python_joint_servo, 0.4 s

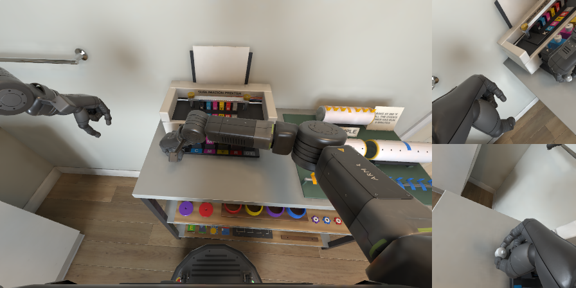R joints 72 5 -90 80 63 -49 13, 449 158 22, 1 0 -100, 40 92 0, 7, tips 15 30 124, 15 62 125, 7 44 71, -10 40 63, -21 39 56. L joints 45 74 -31 117 73 -72 20, 442 343 191, 0 -1 -100, -96 27 0, 21, tips 15 -22 124, 15 -72 126, 7 -44 74, -10 -40 66, -21 -39 59. Torso joints 319. Base. Head 0 50. Camera 80 3 565, 62 0 -78, 0 -100 0
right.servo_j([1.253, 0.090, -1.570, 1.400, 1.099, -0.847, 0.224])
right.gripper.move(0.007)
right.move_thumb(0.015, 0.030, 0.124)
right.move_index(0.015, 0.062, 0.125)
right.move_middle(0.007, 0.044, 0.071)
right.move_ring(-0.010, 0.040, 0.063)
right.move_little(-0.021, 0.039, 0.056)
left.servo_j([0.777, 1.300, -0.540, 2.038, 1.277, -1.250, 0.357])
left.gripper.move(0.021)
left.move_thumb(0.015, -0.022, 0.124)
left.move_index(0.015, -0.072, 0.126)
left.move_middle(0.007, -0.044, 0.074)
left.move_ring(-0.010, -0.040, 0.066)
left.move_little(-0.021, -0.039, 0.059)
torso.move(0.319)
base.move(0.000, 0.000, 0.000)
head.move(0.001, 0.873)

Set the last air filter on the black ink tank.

right.servo_j([1.383, 0.104, -1.511, 1.450, 1.191, -0.952, 0.271])
right.gripper.move(0.000)
right.move_thumb(0.016, 0.043, 0.120)
right.move_index(0.017, 0.049, 0.121)
right.move_middle(0.007, 0.044, 0.066)
right.move_ring(-0.010, 0.040, 0.059)
right.move_little(-0.021, 0.040, 0.053)
left.servo_j([0.776, 1.300, -0.541, 2.037, 1.276, -1.248, 0.357])
left.move_thumb(0.016, -0.022, 0.125)
left.move_index(0.015, -0.071, 0.126)
left.move_ring(-0.010, -0.041, 0.065)
left.move_little(-0.022, -0.039, 0.060)
